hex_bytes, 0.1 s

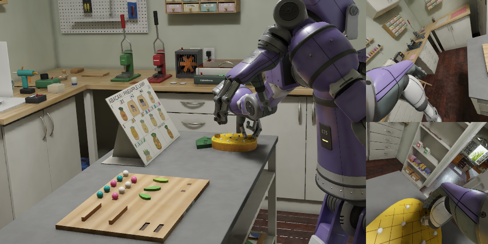R 251 658 2187, 0 100 1, 100 0 -7, 16, tips 14 32 124, 24 64 125, 6 62 124, -10 43 56. L 118 289 1123, 0 100 0, 93 0 37, 96, tips 15 12 123, 21 -106 124, 4 -106 125, -13 -107 122. Base. Camera 1569, -1 26 97, 100 4 0

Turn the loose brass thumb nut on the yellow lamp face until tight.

800800800800800800FCA800800800800800800800800800800800800800800800800800800000800800800800800800800800800800800800800800800
